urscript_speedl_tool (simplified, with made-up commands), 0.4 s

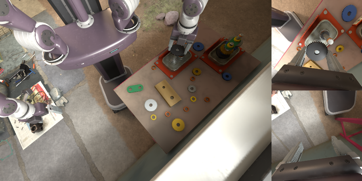R -485 591 89, 0 100 0, 91 0 42, 94. L 165 505 389, 0 100 0, 94 0 -34, 66. Base. Camera 1453, -8 94 34, 100 8 0

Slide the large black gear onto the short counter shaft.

right: speedl(in_tool([0.000, 0.000, 0.000, 0.00, 0.00, 0.00]), a=5)
right: rq_move(0)
left: speedl(in_tool([0.001, 0.000, 0.076, 0.00, 0.00, 0.00]), a=5)
left: rq_move(104)
set_base([0.000, 0.000, 0.000])
